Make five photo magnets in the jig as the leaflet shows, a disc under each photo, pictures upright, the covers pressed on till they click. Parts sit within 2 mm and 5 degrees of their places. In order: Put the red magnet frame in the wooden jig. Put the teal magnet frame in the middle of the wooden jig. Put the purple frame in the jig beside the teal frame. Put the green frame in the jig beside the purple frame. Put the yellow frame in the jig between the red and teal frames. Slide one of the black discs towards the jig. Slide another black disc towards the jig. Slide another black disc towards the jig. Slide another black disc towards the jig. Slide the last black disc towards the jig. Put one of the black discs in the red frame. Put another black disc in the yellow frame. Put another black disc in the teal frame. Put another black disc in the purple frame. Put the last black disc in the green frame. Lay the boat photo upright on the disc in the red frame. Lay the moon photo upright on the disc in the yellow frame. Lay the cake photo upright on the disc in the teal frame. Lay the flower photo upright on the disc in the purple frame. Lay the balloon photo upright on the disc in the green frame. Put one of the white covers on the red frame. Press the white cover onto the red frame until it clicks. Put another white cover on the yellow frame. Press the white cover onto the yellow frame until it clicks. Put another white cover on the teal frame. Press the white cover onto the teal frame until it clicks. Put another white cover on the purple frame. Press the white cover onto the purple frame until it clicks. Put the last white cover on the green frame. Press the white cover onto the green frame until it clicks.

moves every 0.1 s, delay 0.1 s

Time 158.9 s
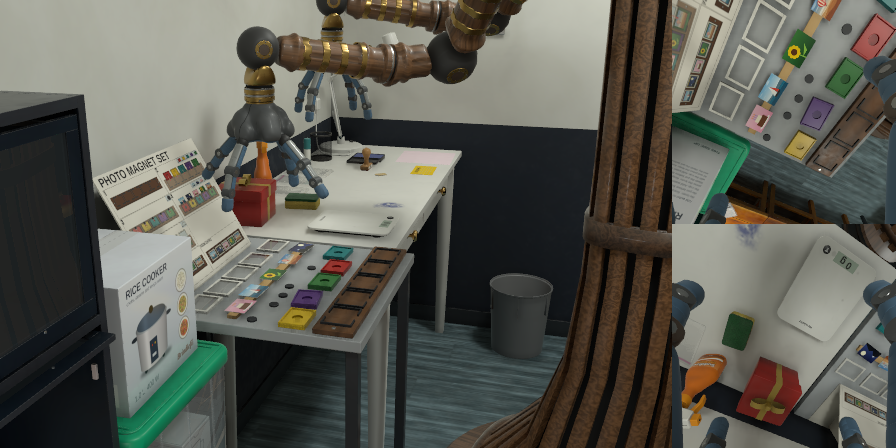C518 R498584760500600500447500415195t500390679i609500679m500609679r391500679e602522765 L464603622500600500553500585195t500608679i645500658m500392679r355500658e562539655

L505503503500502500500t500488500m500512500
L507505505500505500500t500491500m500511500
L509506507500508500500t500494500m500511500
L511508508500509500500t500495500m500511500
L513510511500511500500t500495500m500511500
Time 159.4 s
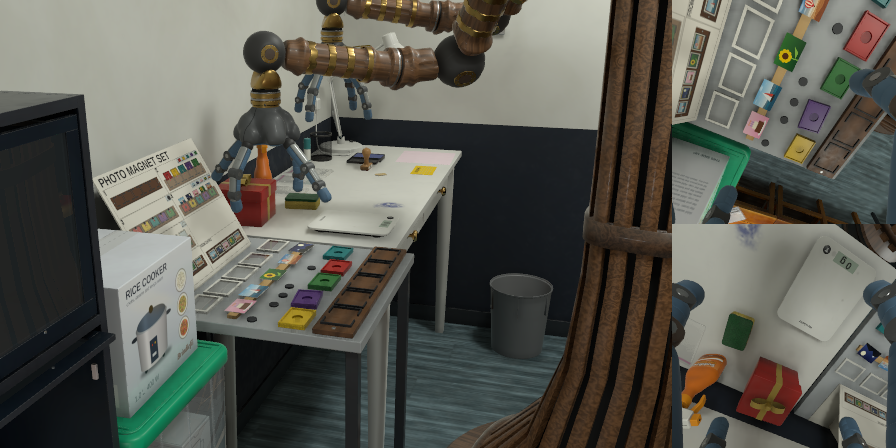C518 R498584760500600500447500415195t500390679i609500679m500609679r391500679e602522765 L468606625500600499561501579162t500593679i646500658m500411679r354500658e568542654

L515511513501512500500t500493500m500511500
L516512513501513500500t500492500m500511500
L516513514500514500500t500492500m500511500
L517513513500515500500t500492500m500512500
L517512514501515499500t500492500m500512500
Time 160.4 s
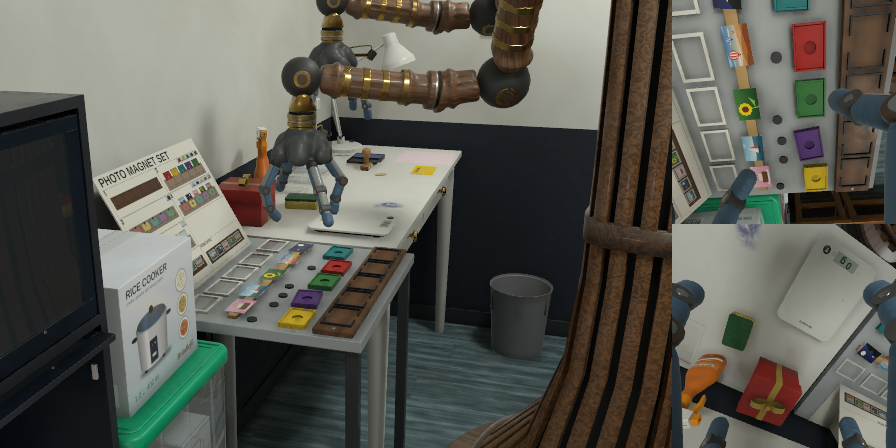C518 R498584760500600500447500415195t500390679i609500679m500609679r391500679e602522765 L485620642500600500594500534102t500568679i646500658m500446679r354500658e589551642

L516512514500516500500t500488500m500513500
L516513514500516500500t500487500m500506500
L516513514501516500500t500487500m500506500
L515514513501515500500t500487500
L515515512500514499500t500497499m500506498
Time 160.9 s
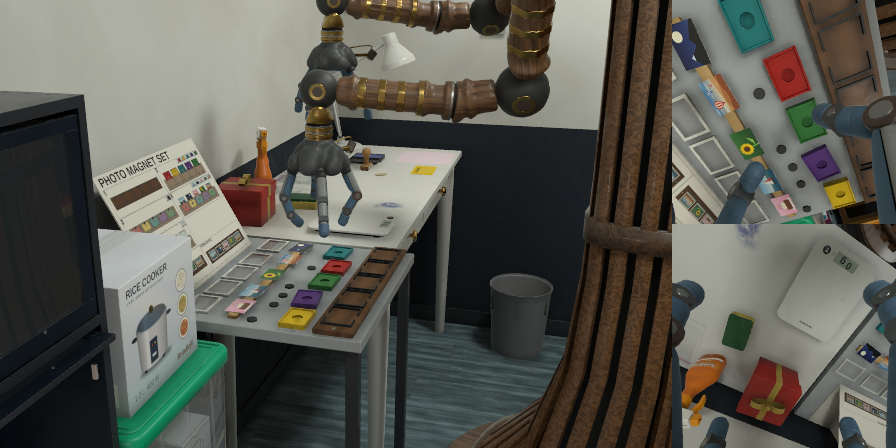C518 R498584760500600500447500415195t500390679i609500679m500609679r391500679e602522765 L493627650499600500600501504068t500547679i646500658m500459679r354500658e597555635

L514516511500514499500t500488496i496500504m500519493r504500504
L513517510500513500500t500495500i501500500m500499500r499500500
L512519509501512500500t500492498i498500502m500507498r502500502
L510521509501511500500t500501501i501500499m500491503r499500499
L507521505500509500500t500502501i502500498m500494502r498500498
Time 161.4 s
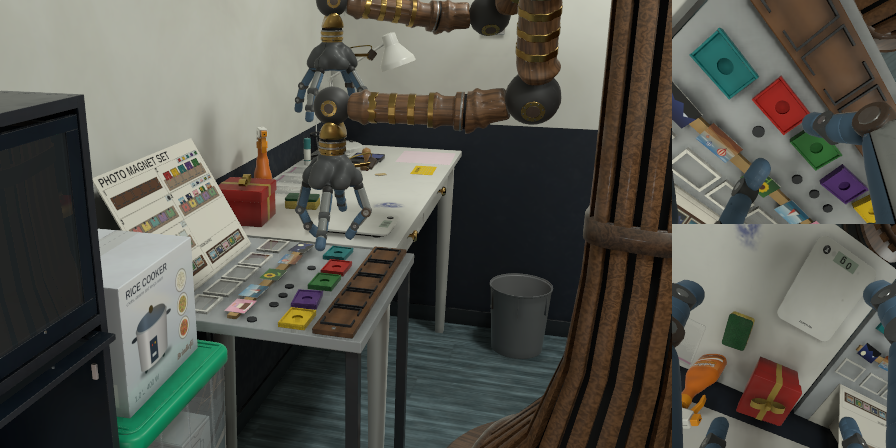C518 R498584760500600500447500415195t500390679i609500679m500609679r391500679e602522765 L500638656500600500598500479051t500537677i643500661m500467677r357500661e600557629

L505521503500508500500
L503519501501505500500
L502516499501502500500
L501512499
L501510499
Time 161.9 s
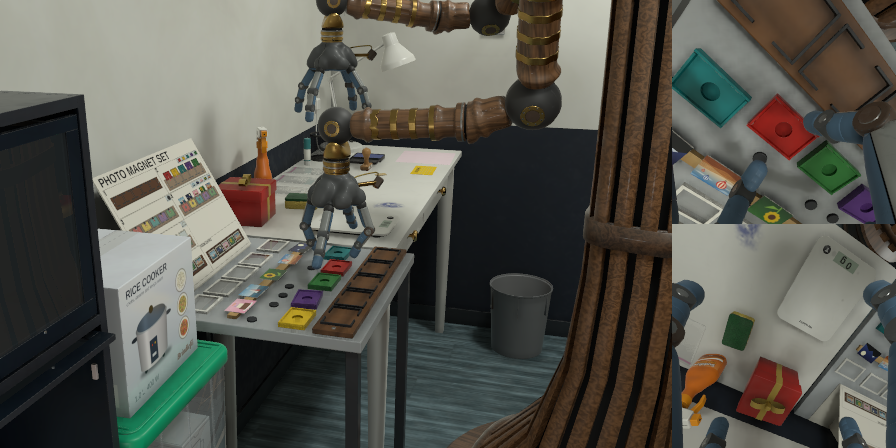C518 R498584760500600500447500415195t500390679i609500679m500609679r391500679e602522765 L501648658500600500596500471060t500540679i644500660m500460679r356500660e599559626

L500508499
L500506499
L501503499
L501501499
hold
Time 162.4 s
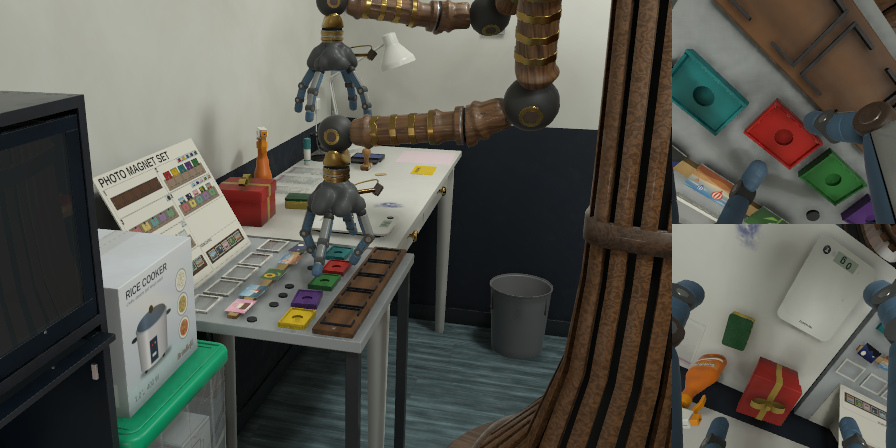C518 R498584760500600500447500415195t500390679i609500679m500609679r391500679e602522765 L501651658500600500596500472060t500540679i644500660m500460679r356500660e598559626

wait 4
L501499498
hold
L501499498
hold
hold
L500506500
L499511500500501500500
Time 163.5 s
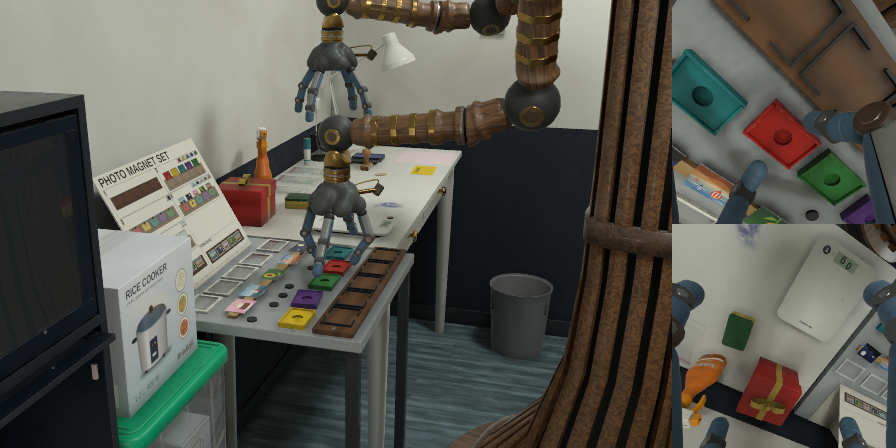C518 R498584760500600500447500415195t500390679i609500679m500609679r391500679e602522765 L501652658500600500596500472060t500540679i644500659m500460679r356500660e598559626

L499510499
L501507499
L501503499
hold
hold
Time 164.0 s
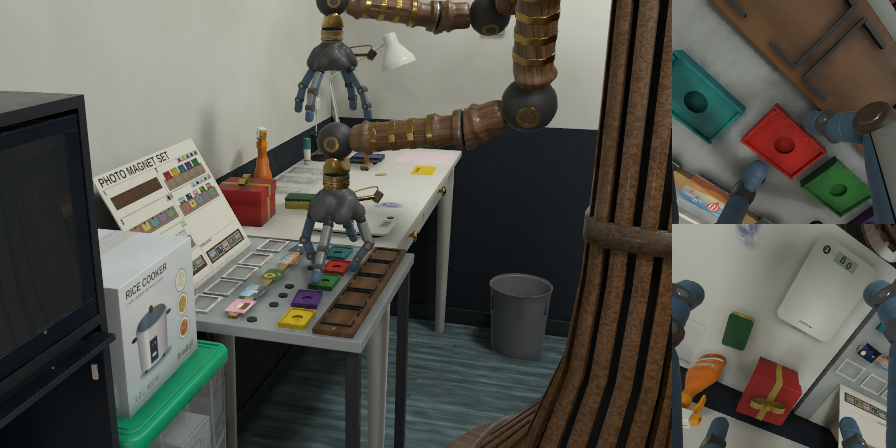C518 R498584760500600500447500415195t500390679i609500679m500609679r391500679e602522765 L501655658500600500596500471060t500540679i644500659m500460679r356500660e597559625

hold
Lt500496500i502500498m500504500r498500498
hold
Lt500495500m500505500
Lt500499500m500502500
Lt500498499i500500499m500503499r500500499
Lt500498499i498500501m500504499r502500501
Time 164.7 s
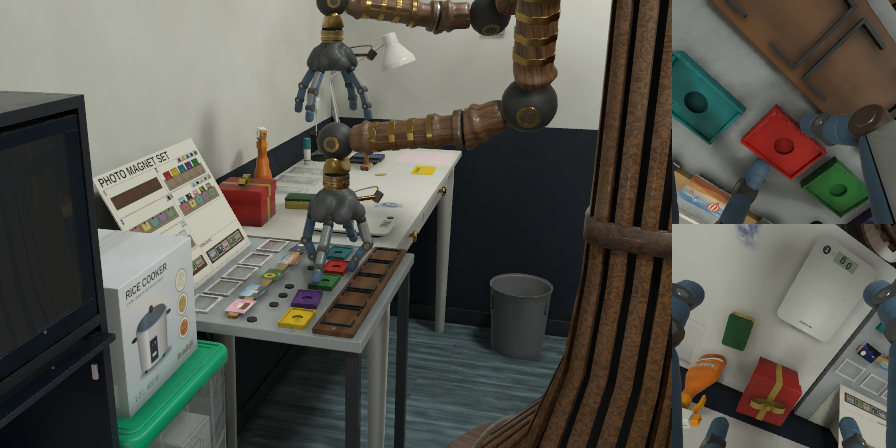C518 R498584760500600500447500415195t500390679i609500679m500609679r391500679e602522765 L501655658500600500596500471052t500536679i643500660m500464679r357500660e597559625

Li498500501r502500501
Li501500499m500503499r499500499
hold
hold
L501495498i504500497r496500497
L501488497
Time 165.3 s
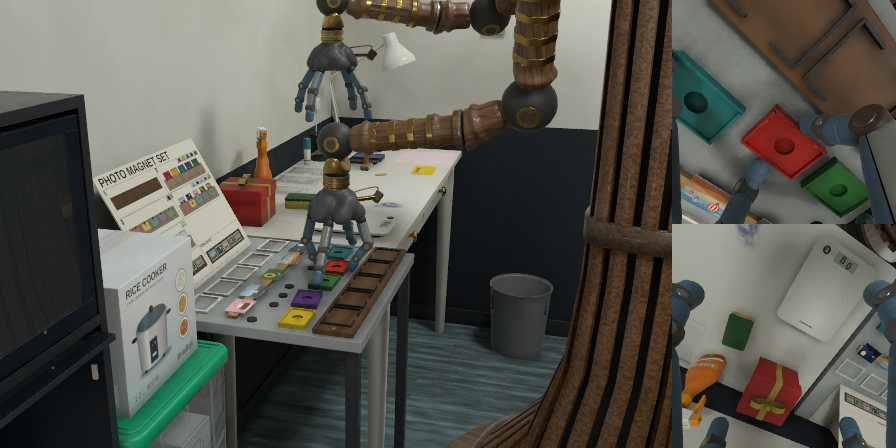C518 R498584760500600500447500415195t500390679i609500679m500609679r391500679e602522765 L501655658500600500596500471051t500536678i636500666m500465678r364500666e597559625

L501479492
L501474484i501500499r499500499
L501480470e508497505
L501490456e509494512
L502496448i499500501r501500501e507491517
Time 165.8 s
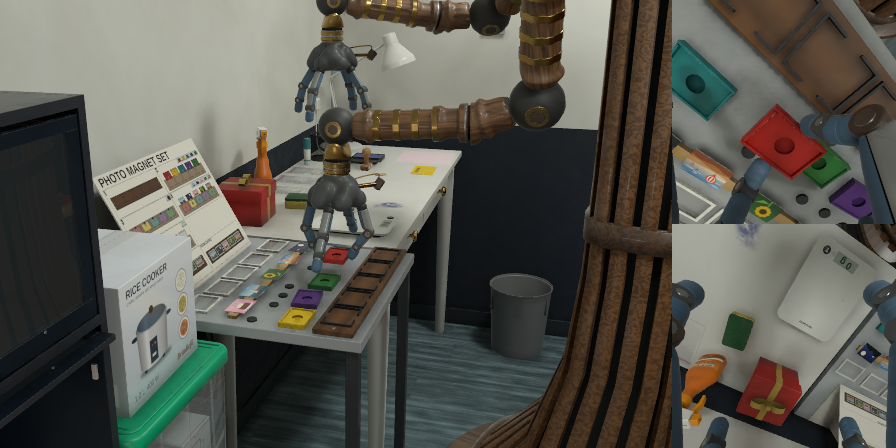C518 R498584760500600500447500415195t500390679i609500679m500609679r391500679e602522765 L501645648499600501596501471051t500536678i639500664m500465678r361500664e603558627

L502499447e502490519
L502500447e498494514
L502500447i501500499r499500499
L502500446e493501501
L502500447e489499504
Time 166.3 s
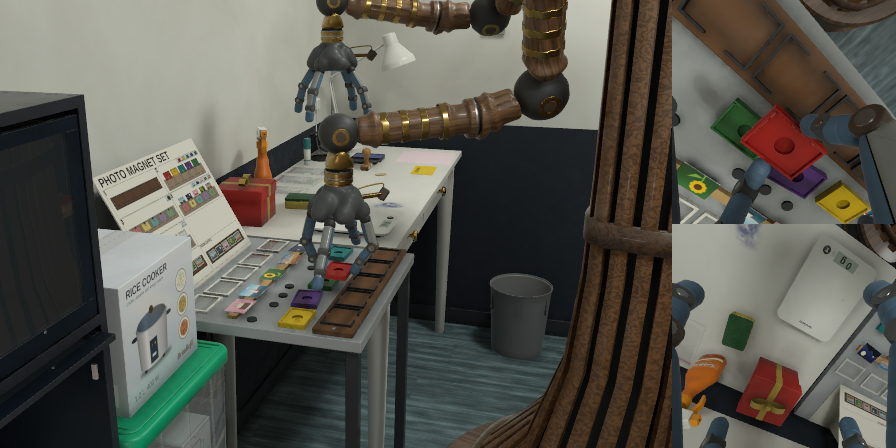C518 R498584760500600500447500415195t500390679i609500679m500609679r391500679e602522765 L502645620500600501596501470051t500536678i638500665m500465678r362500665e604555632

L502500448
L502500448
L502501450
L502503455e487507491
L502507470e485502500
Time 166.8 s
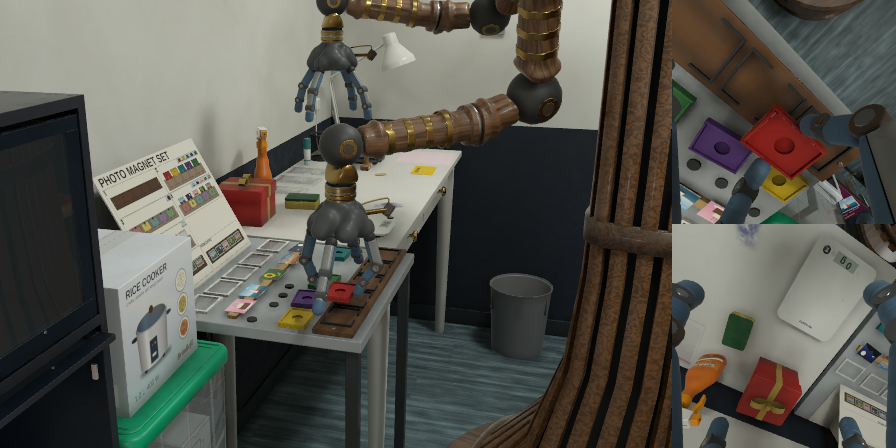C518 R498584760500600500447500415195t500390679i609500679m500609679r391500679e602522765 L503645593500600500596501471051t500536678i636500666m500465678r364500666e599557629

L501510483499499499500e488501502
L501509494
L500505498
hold
L501500499
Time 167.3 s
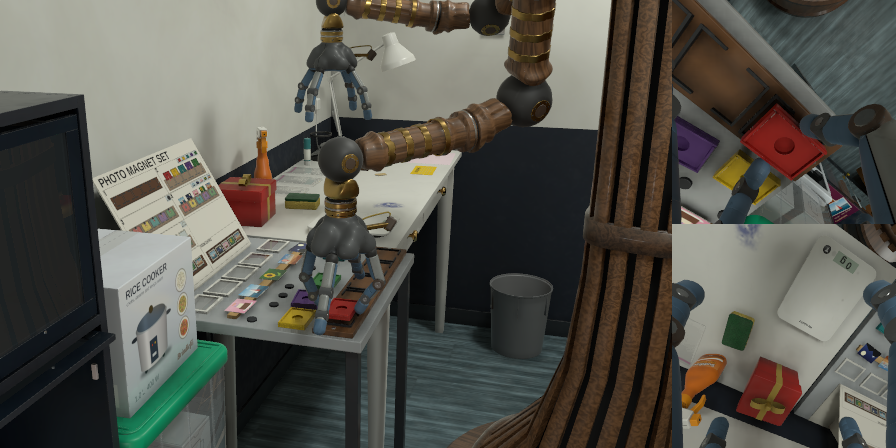C518 R498584760500600500447500415195t500390679i609500679m500609679r391500679e602522765 L503649586501600500596499471051t500536678i636500666m500465678r364500666e596558629

hold
hold
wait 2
L500500500
hold
hold
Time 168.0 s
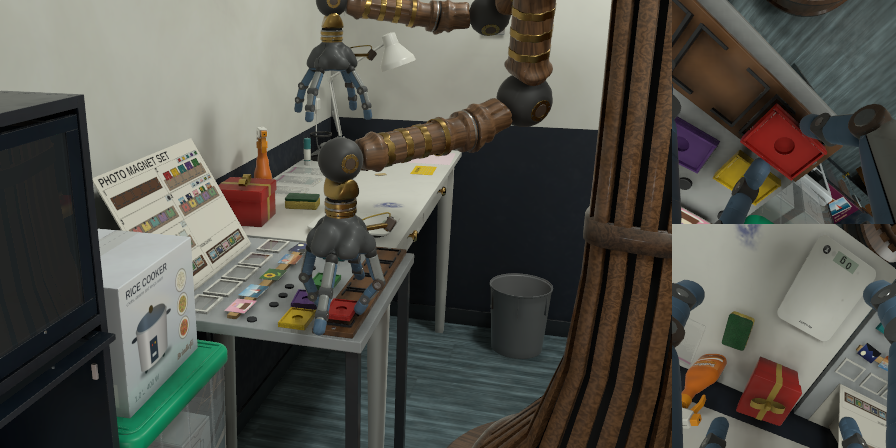C518 R498584760500600500447500415195t500390679i609500679m500609679r391500679e602522765 L503649586501600500596499471051t500536678i636500666m500465678r364500666e596558630

L501500499
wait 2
L501504500501501501500
L501507501
L501507500
L500504499
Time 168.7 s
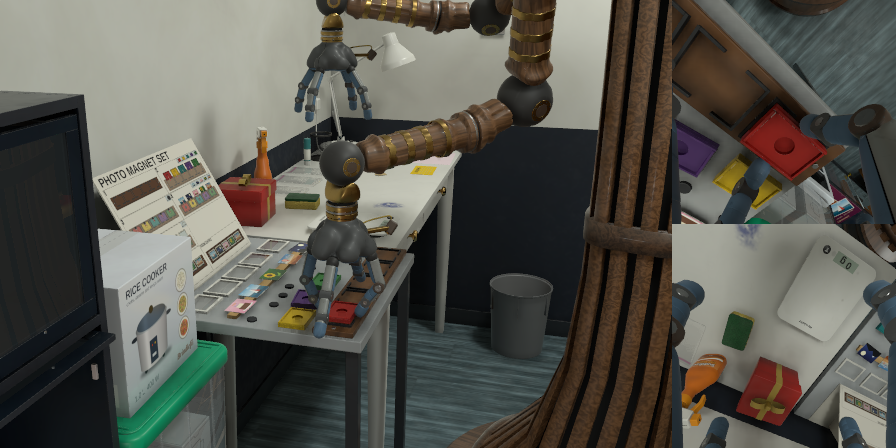C518 R498584760500600500447500415195t500390679i609500679m500609679r391500679e602522765 L504651587500600500596500471051t500536678i636500666m500465678r364500666e596558629

hold
hold
Li502500498m500502500r498500498
Lt500499500i501500499m500501500r499500499
L501499499t500501500i501500500m500499500r499500500
L501498499t500502500
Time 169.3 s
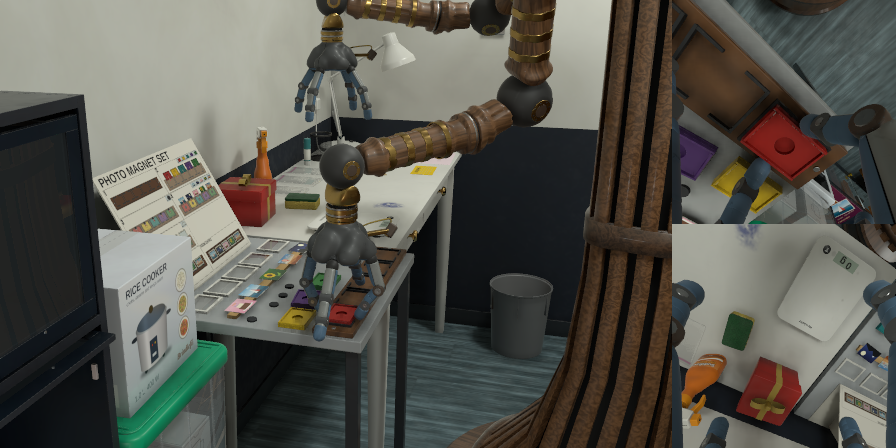C518 R498584760500600500447500415195t500390679i609500679m500609679r391500679e602522765 L504652587500600500596500471052t500536678i634500667m500465679r366500667e596558629

L501491501t500502500m500498500
L500484505t500502500m500497500
L500483521t500502500i506500496m500496500r494500496
L501487539t500502500i507500494r493500494e509492513
L500493550500501499500i507500494r493500494
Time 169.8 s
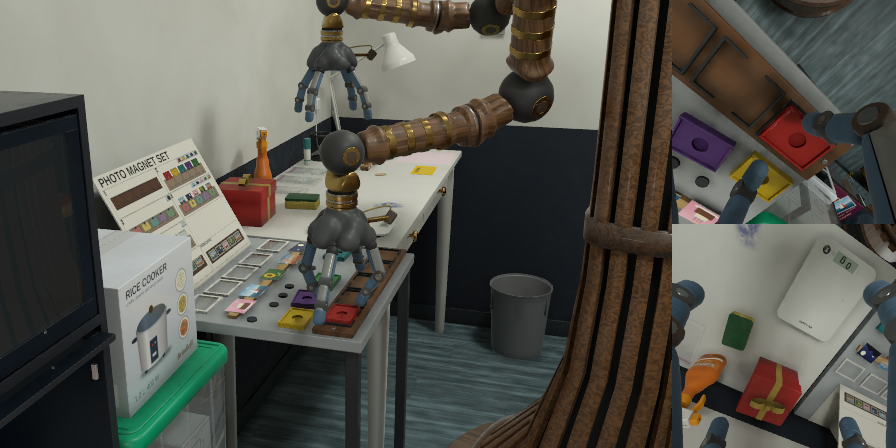C518 R498584760500600500447500415195t500390679i609500679m500609679r391500679e602522765 L504645596500600501596500471059t500539678i640500663m500461678r360500663e599555634

L500497553i505500496r495500496
L500499554i504500497r496500497
L500500555500501501500
L500500554
L501499554e503491513
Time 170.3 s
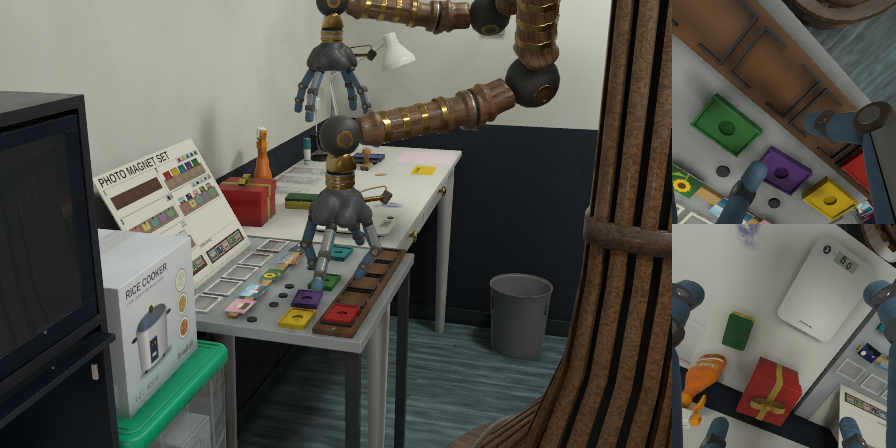C518 R498584760500600500447500415195t500390679i609500679m500609679r391500679e602522765 L503645626500600500595500469060t500540678i646500658m500460679r354500658e603549644

L500499554
L500500554
L500500554501501500500
L500499554
L500499554
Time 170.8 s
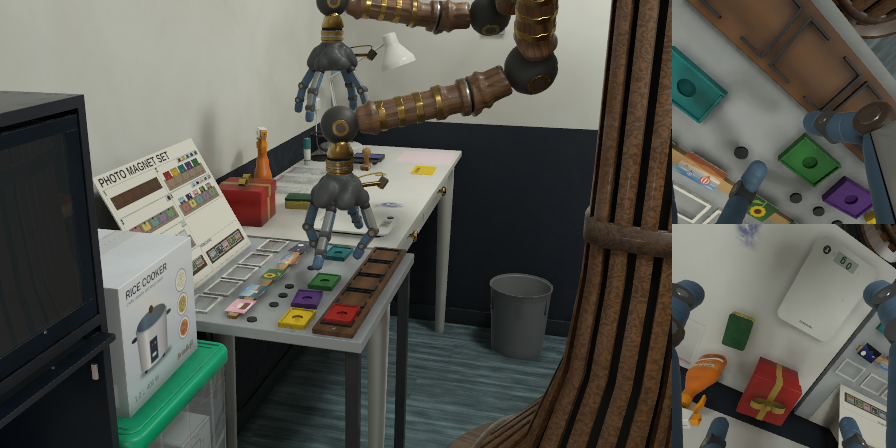C518 R498584760500600500447500415195t500390679i609500679m500609679r391500679e602522765 L503645657500600500595499468060t500540678i646500658m500460679r354500658e602543652

L500499554
L500503550501501501500
L500508544
L500513527
L500515510
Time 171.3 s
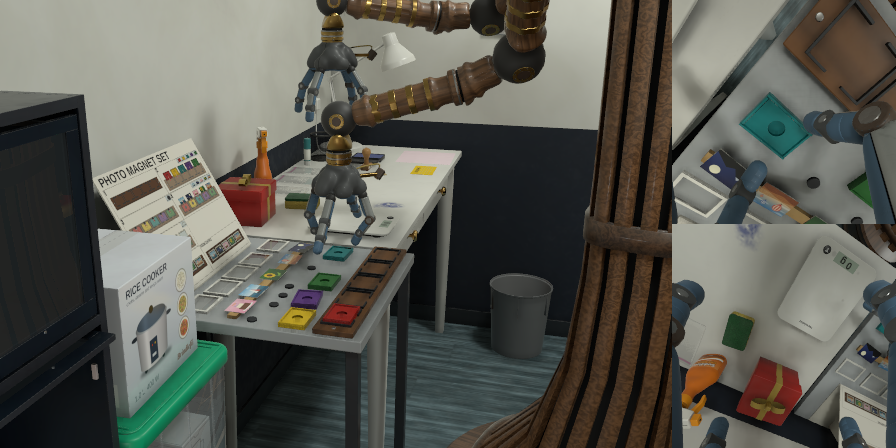C518 R498584760500600500447500415195t500390679i609500679m500609679r391500679e602522765 L502648682500600500595500467060t500540678i646500658m500460679r354500658e597539657

L501511500
hold
hold
hold
L500505498
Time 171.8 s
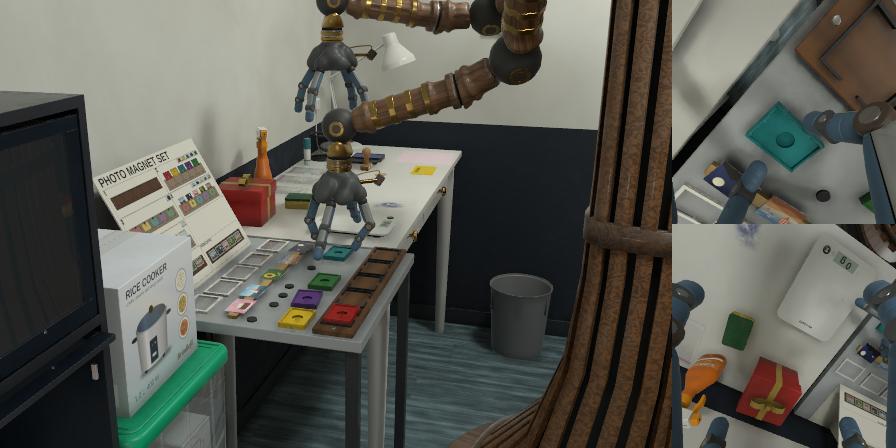C518 R498584760500600500447500415195t500390679i609500679m500609679r391500679e602522765 L502651682500600500595501468060t500540678i646500658m500460679r354500658e596540657

L499511497
L499510497
L499505497500500500500
L500502498
hold
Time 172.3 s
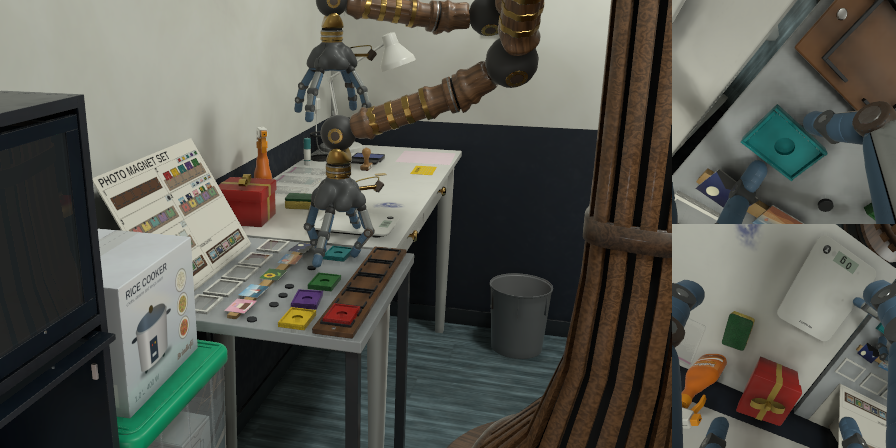C518 R498584760500600500447500415195t500390679i609500679m500609679r391500679e602522765 L502655682500600500595500467060t500540678i646500658m500460678r354500658e594541656

Lt500501501m500499501
hold
Lt500499501m500502501
Lt500496500m500505500
Lt500495500
Lt500497499m500504499
Lt500498499i497500503m500504499r503500503
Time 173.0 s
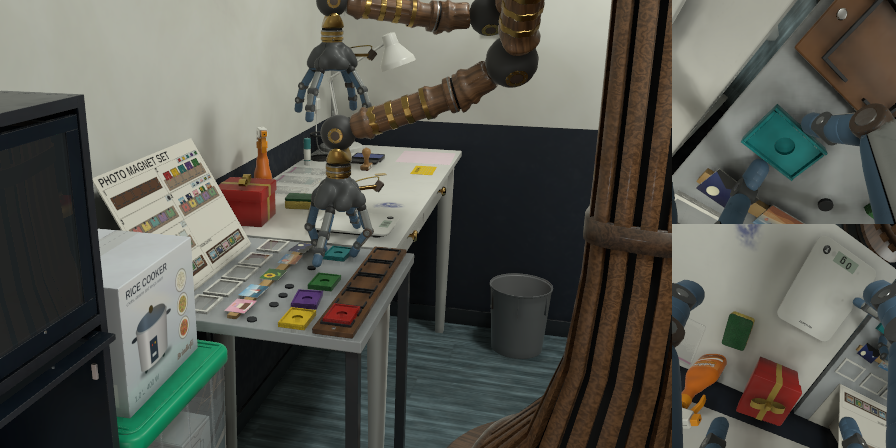C518 R498584760500600500447500415195t500390679i609500679m500609679r391500679e602522764 L502655682500600500595500467052t500536679i646500658m500464679r354500658e594541656

Lt500498499i495500504r505500504
Li495500504r505500504
Li496500503r504500503
Li495500504r505500504
L500499498i494500504r506500504
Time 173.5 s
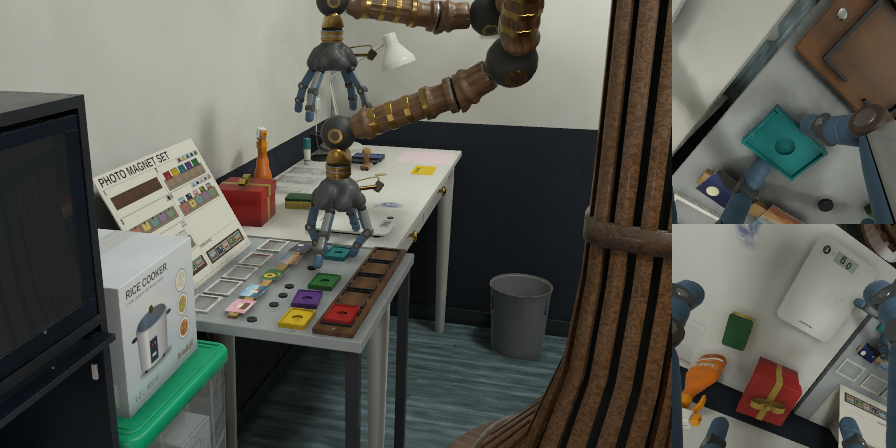C518 R498584760500600500447500415195t500390679i609500679m500609679r391500679e602522765 L502655682500600500595500467051t500536678i640500662m500465678r360500663e594541656

L500494498e498496505
L501487497i496500503
L503478490
L506474480i499500501
L510481466500499500500
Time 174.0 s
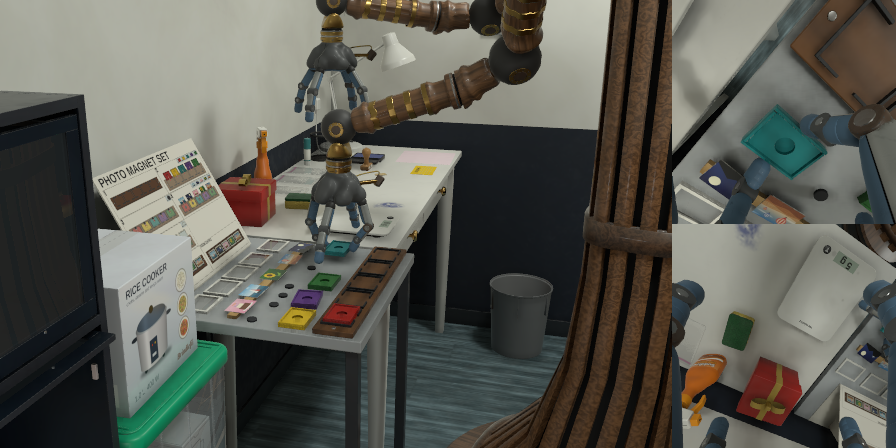C518 R498584760500600500447500415195t500390679i609500679m500609679r391500679e602522765 L503648679500600501595501467051t500536678i635500666m500465679r366500666e600540656

L513491453
L514498446499499499500
L514500446499499499500e514506488
L515500446500498499500
L515500446
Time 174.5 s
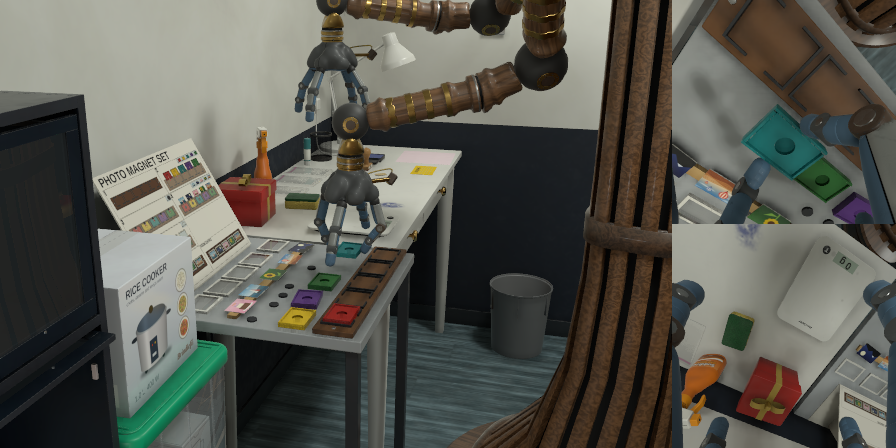C518 R498584760500600500447500415195t500390679i609500679m500609679r391500679e602522764 L510645653499600501595501469051t500536678i634500667m500465679r366500666e611543649

L514501448
L512503453499499500500
L509508467
L505511481499499499500
L502509492
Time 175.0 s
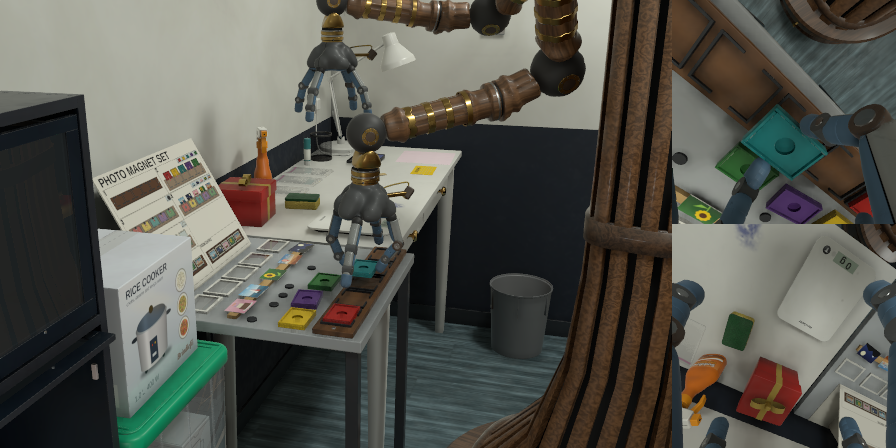C518 R498584760500600500447500415195t500390679i609500679m500609679r391500679e602522765 L516647631499600501596501471051t500536678i634500667m500465679r366500666e615545644

L501505497
L501502500
hold
L501500499
hold
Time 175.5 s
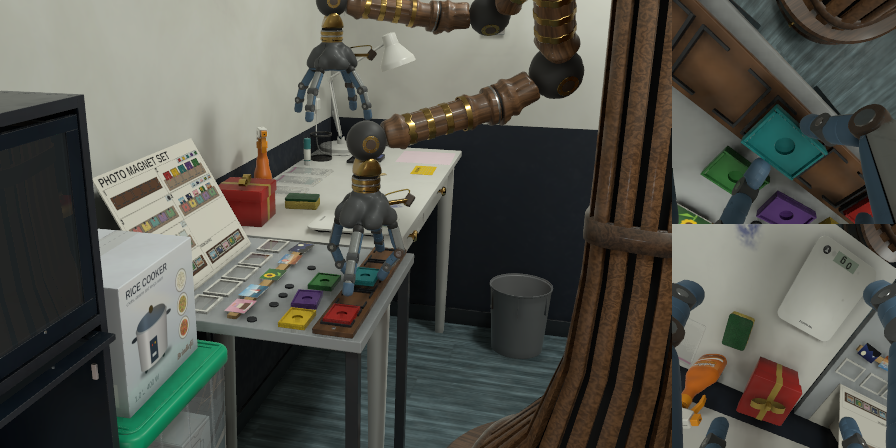C518 R498584760500600500447500415195t500390679i609500679m500609679r391500679e602522765 L516649630500600500596500471051t500536678i634500667m500465679r366500666e615546644

hold
hold
L500503499
L500507499
L500507499
L500504499
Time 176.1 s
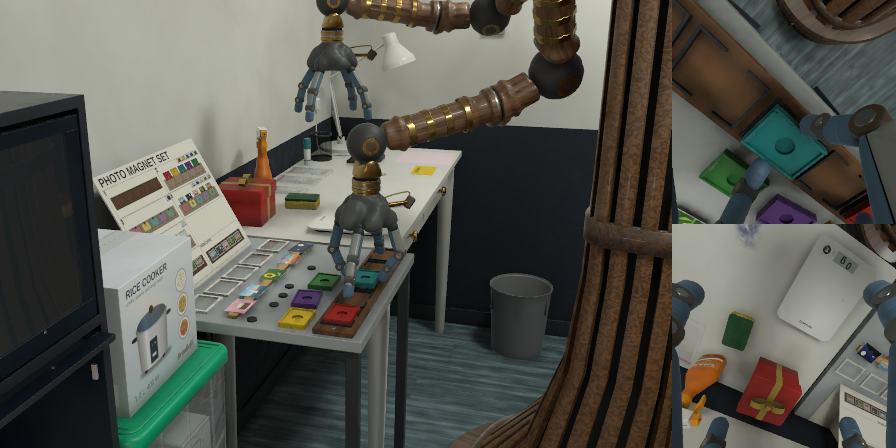C518 R498584760500600500447500415195t500390679i609500679m500609679r391500679e602522765 L517651630500600500596500471051t500536678i634500667m500465679r366500666e614546643

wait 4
Lt500499500m500501500
L500499499t500499500m500501500
Lt500501500m500499500
L500498499t500502500m500498500
L499491498t500503500m500497500
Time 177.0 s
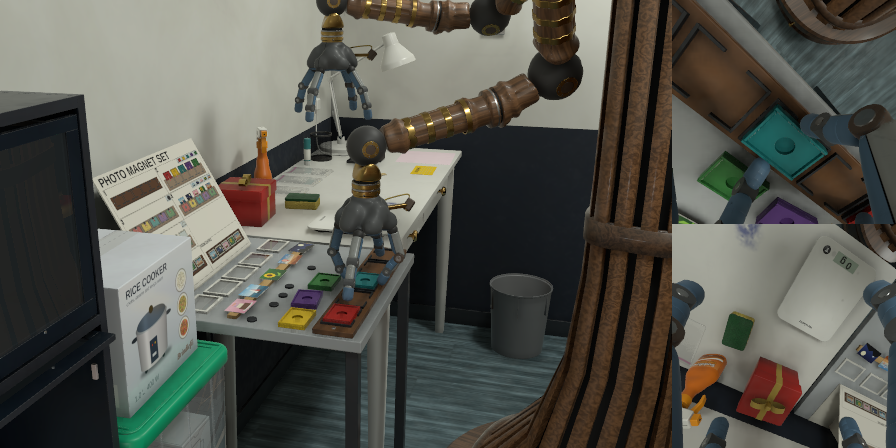C518 R498584760500600500447500415195t500390679i609500679m500609679r391500679e602522765 L516652630500600500596500471053t500537679i634500667m500464679r366500666e614546643

L495483496500499500500i502500499m500496500r498500499
L481483488500497500500t500502500i507500495r493500495
L465488479500496500500i508500493r492500494
L455494473500495500500i507500494r492500494e458520485
L453499472501495500500i505500495r495500496e455520480
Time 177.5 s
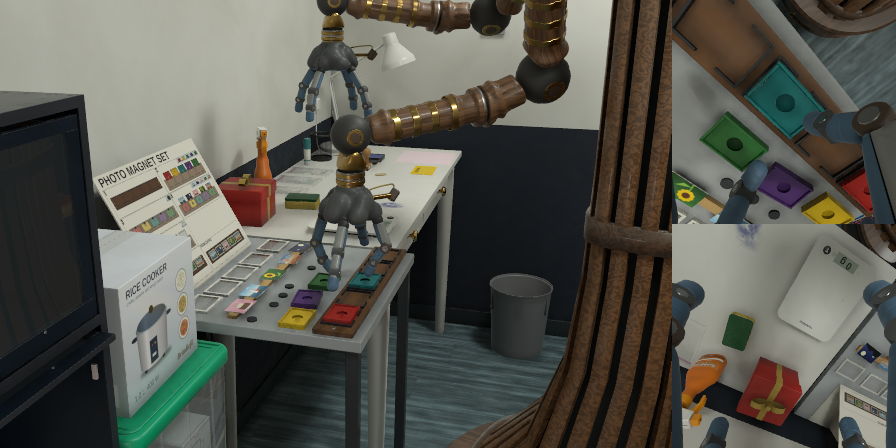C518 R498584760500600500447500415195t500390679i609500679m500609679r391500679e602522765 L503645623500600499597500477059t500540679i642500661m500460679r357500660e603551641

L455503473501495500500i504500497r497500497e455518478
L460508476501496501500
L475513484500497501500r496500497
L490515493500498501500r497500497
L499510499r496500496
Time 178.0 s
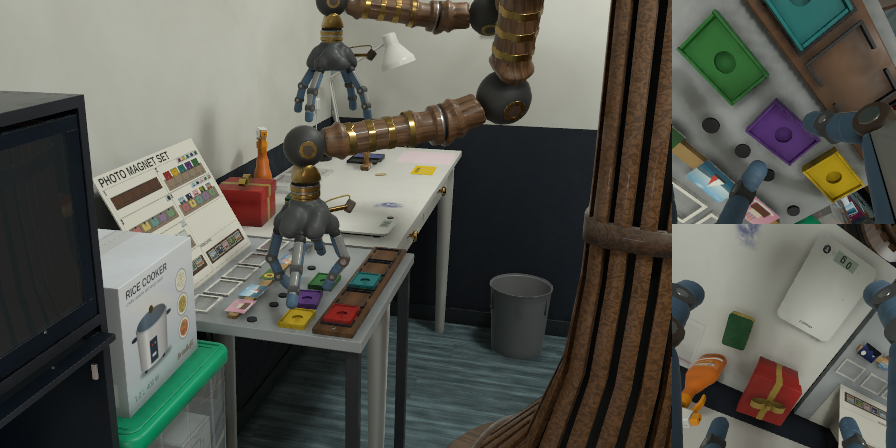C518 R498584760500600500447500415195t500390679i609500679m500609679r391500679e602522765 L486650612501600499599499484060t500540679i646500658m500460679r356500659e585557632

L501503500
Lr499500499
hold
L500501499
L501506499
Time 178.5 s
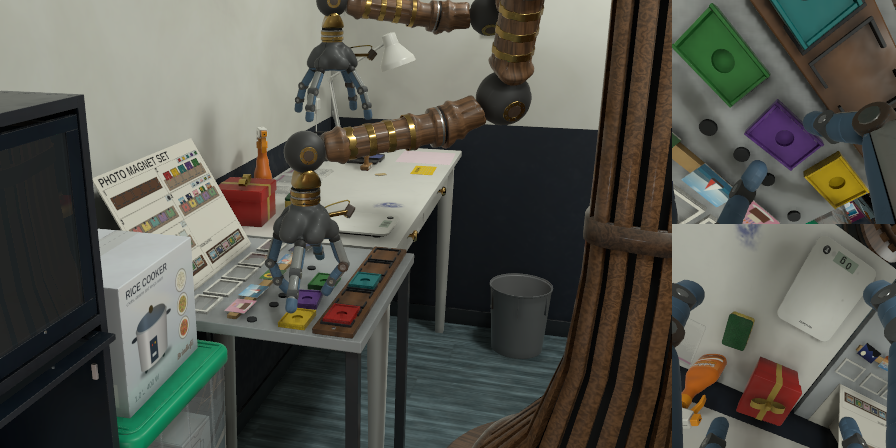C518 R498584760500600500447500415195t500390679i609500679m500609679r391500679e602522765 L486651613500600500599500484060t500540679i646500658m500460679r354500658e586557632

L501510499
L501509499
L501506499
hold
hold
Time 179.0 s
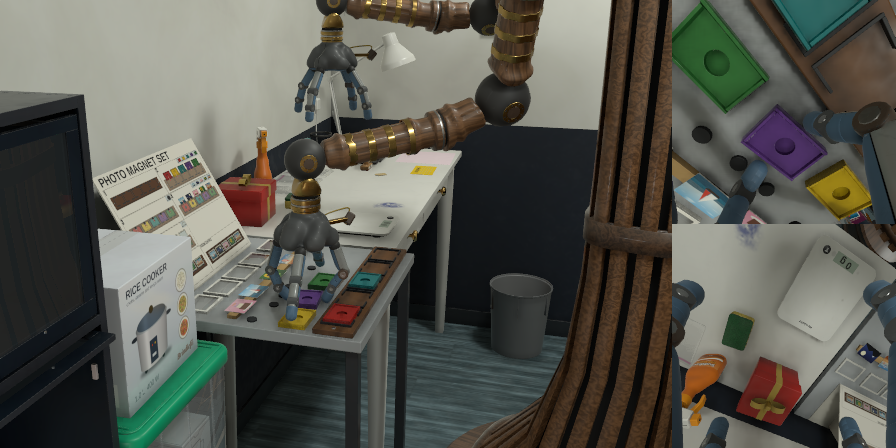C518 R498584760500600500447500415195t500390679i609500679m500609679r391500679e602522765 L486655613500600500599500484059t500540678i646500658m500460678r354500658e585558631

Lm500499500
Lt500501501
Lt500498501m500502501
Lt500496500m500504500
Lt500495500
Lt500498499m500502499
Lt500498499i498500502m500504499r504500504
Lt500498499i496500503r506500505
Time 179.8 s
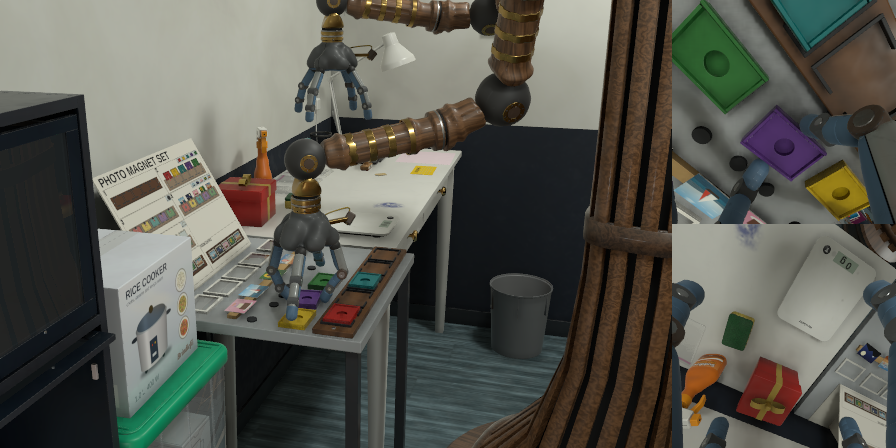C518 R498584760500600500447500415195t500390679i609500679m500609679r391500679e602522765 L486655613500600500599500484052t500535678i646500658m500463678r354500658e585558631

Li495500504r508500506
Lr505500504
Li494500505r505500503
hold
L500494498
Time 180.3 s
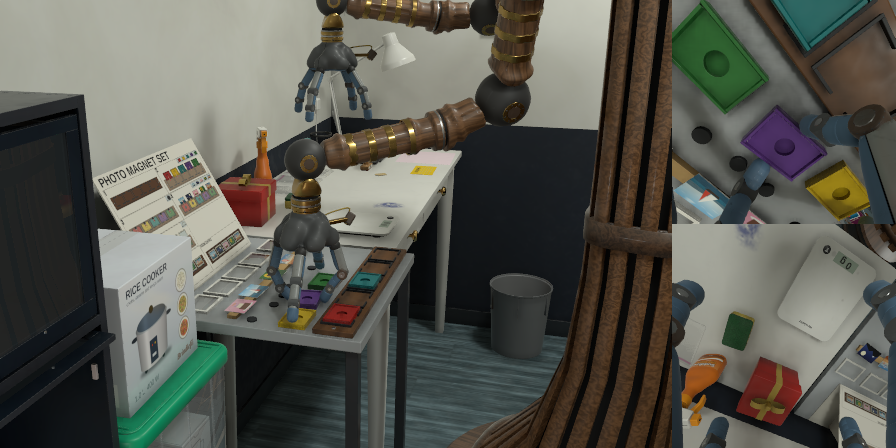C518 R498584760500600500447500415195t500390679i609500679m500609679r391500679e602522765 L486655613500600500599500484051t500535678i639500664m500464678r364500665e585558631

L502487500
L507479506501501500500r500500501
L514474513500502500500i501500499
L525481525500503500500r501500501
L534491535500503500500i500500499
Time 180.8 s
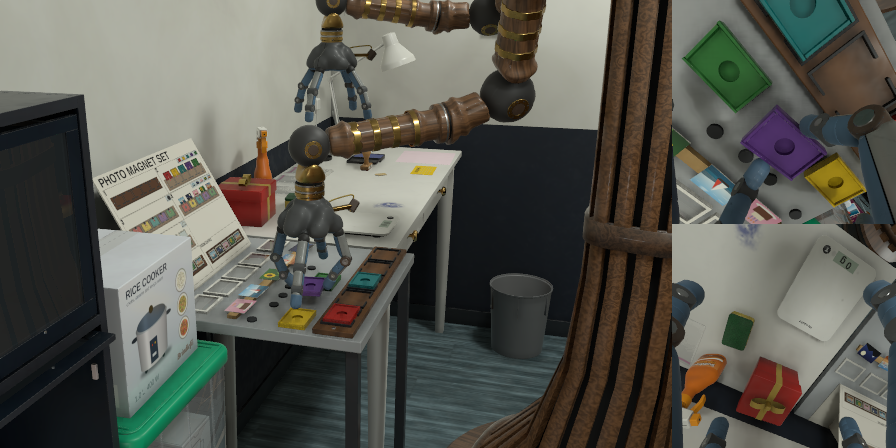C518 R498584760500600500447500415195t500390679i609500679m500609679r391500679e602522765 L490646617499600500598501482051t500535678i636500666m500464678r365500666e593554637

L538497539500503500500i498500501
L538499539500503500500
L538500538499503499500
L538500538499504499500e530485510
L536501537500504499500e529486507
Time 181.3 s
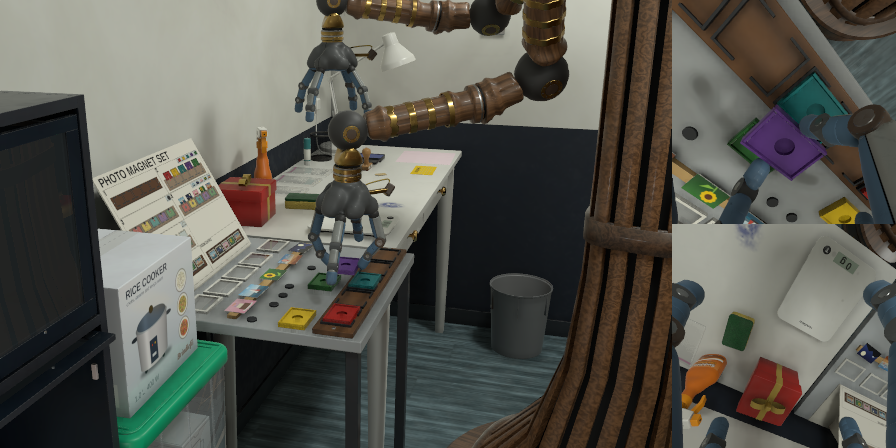C518 R498584760500600500447500415195t500390679i609500679m500609679r391500679e602522765 L510645638499600500597501476051t500535678i634500666m500464678r366500667e613544646

L533503533e524487506
L523507523500502499500e514492503
L513511512
L505509504
L501505500
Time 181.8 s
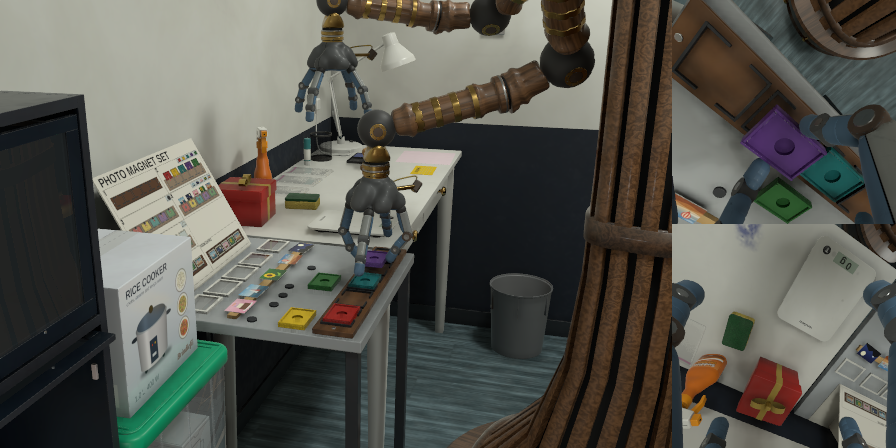C518 R498584760500600500447500415195t500390679i609500679m500609679r391500679e602522764 L523648652500600500596500472051t500535678i634500667m500464678r366500667e620541647

L500502499
hold
hold
hold
hold
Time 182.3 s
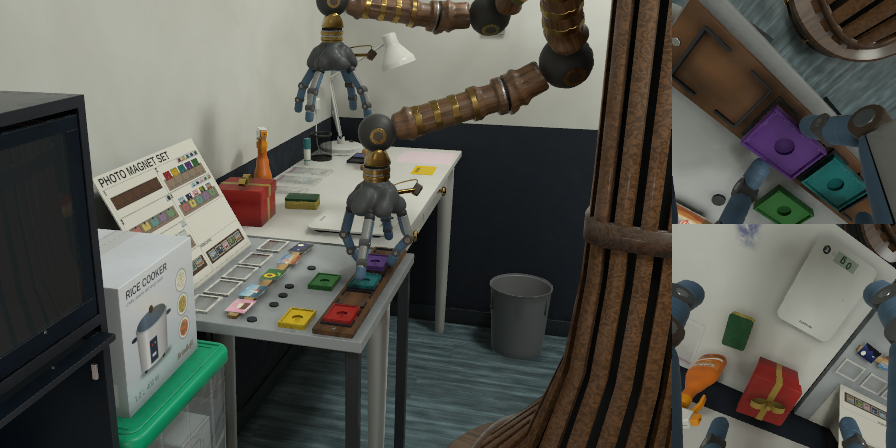C518 R498584760500600500447500415195t500390679i609500679m500609679r391500679e602522765 L523649652500600500596500472051t500535678i634500667m500464678r366500667e620541647

L500499498
hold
hold
hold
L501504498500501501500
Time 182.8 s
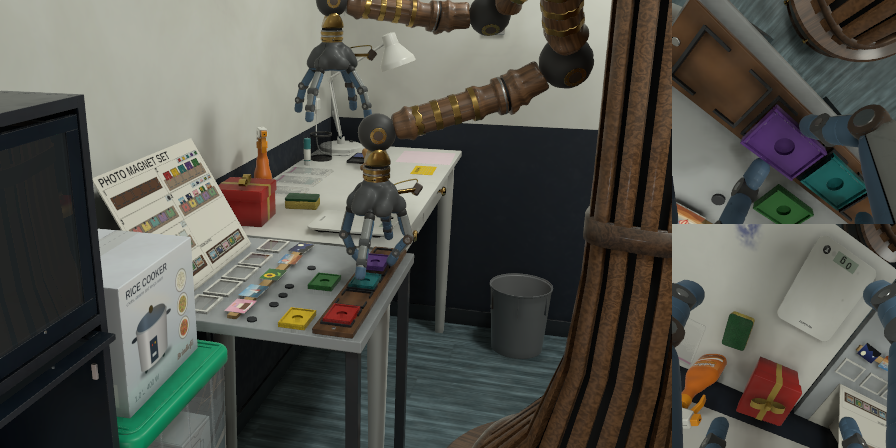C518 R498584760500600500447500415195t500390679i609500679m500609679r391500679e602522764 L523649652500600500596500472051t500535678i634500667m500464678r366500667e620541647

L501507497
L501507498
L500504499
L500502499
hold
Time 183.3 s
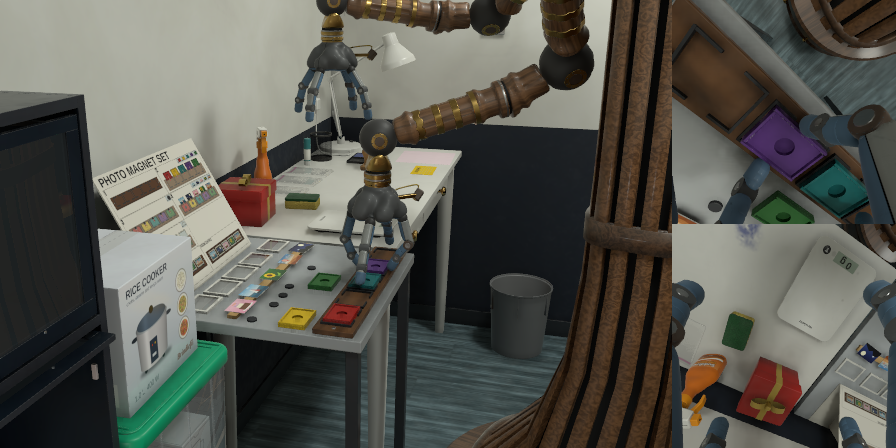C518 R498584760500600500447500415195t500390679i609500679m500609679r391500679e602522764 L523652651500600500596500471051t500535678i634500667m500464679r366500667e620542646

hold
Lt500499500m500501500
L500499499t500501500m500501500
Lm500499500
L500498499t500502500m500498500
L500491498t500502500m500497500
L496484496t500503500i502500499r498500499
L483483490i507500495m500498500r493500495
L468487482t500502500i508500494r491500493
